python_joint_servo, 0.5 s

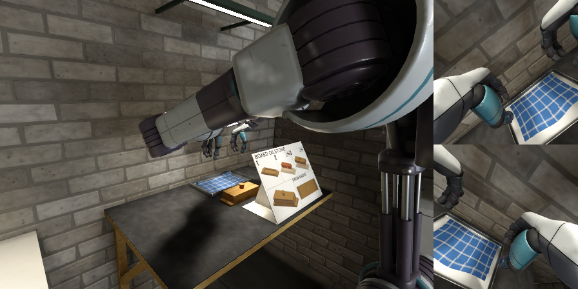R joints 101 44 -118 82 69 -34 45, 831 -271 992, 1 0 -100, 98 17 1, 32, tips 22 32 153, 30 84 154, 6 84 154. L joints 73 17 -75 82 31 -78 66, 797 -67 993, 2 1 -100, -100 -4 -2, 33, tips 22 -32 153, 29 -85 155, 6 -85 154. Torso joints 568. Base. Camera -202 531 1317, 83 -52 -22, -53 -85 2
right.servo_j([1.770, 0.768, -2.065, 1.438, 1.196, -0.596, 0.793])
right.gripper.move(0.032)
right.move_thumb(0.022, 0.032, 0.153)
right.move_index(0.030, 0.084, 0.154)
right.move_middle(0.006, 0.084, 0.154)
left.servo_j([1.268, 0.294, -1.302, 1.432, 0.544, -1.360, 1.152])
left.gripper.move(0.033)
left.move_thumb(0.022, -0.032, 0.153)
left.move_index(0.029, -0.085, 0.155)
left.move_middle(0.006, -0.085, 0.154)
torso.move(0.568)
base.move(0.000, 0.000, 0.000)

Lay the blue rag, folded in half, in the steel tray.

finish()
